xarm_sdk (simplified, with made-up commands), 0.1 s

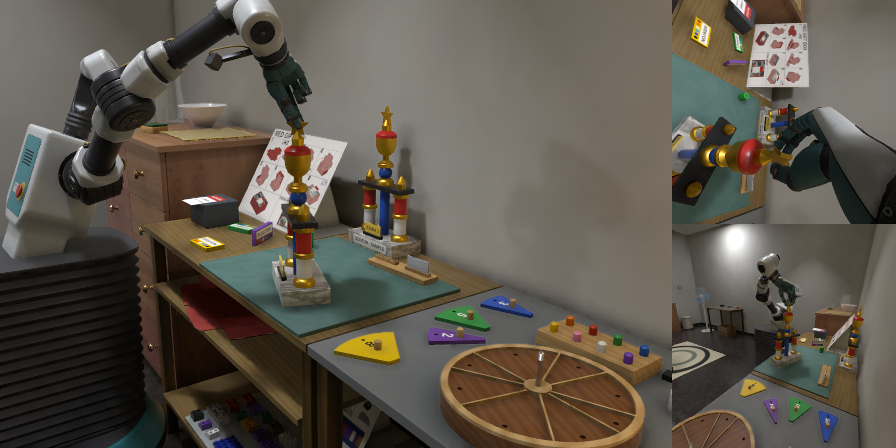R 378 -627 1089, 36 -23 -91, 54 84 0, 16, tips 15 32 125, 23 63 125, 7 62 125, -10 40 66, -21 39 59. Base. Camera -313 -1626 1210, 60 76 -27, 78 -62 0
arm.set_servo_cartesian([378.2, -626.8, 1088.6, 179.9, 25.0, 147.3])
arm.set_gripper_position(139)
arm.move_thumb(15.3, 31.9, 124.7)
arm.move_index(23.3, 63.0, 125.1)
arm.move_middle(6.7, 62.1, 125.2)
arm.move_ring(-10.0, 39.8, 66.2)
arm.move_little(-21.1, 38.9, 59.4)
base.move(0.0, 0.0, 0.0)

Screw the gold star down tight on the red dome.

arm.set_servo_cartesian([378.3, -626.7, 1088.7, 179.9, 25.0, 147.3])
arm.set_gripper_position(62)
arm.move_thumb(15.3, 37.3, 124.7)
arm.move_index(23.3, 59.1, 125.1)
arm.move_middle(6.7, 57.2, 125.2)
arm.move_ring(-10.0, 39.9, 66.4)
arm.move_little(-20.8, 38.9, 59.3)
base.move(0.0, 0.1, 0.0)
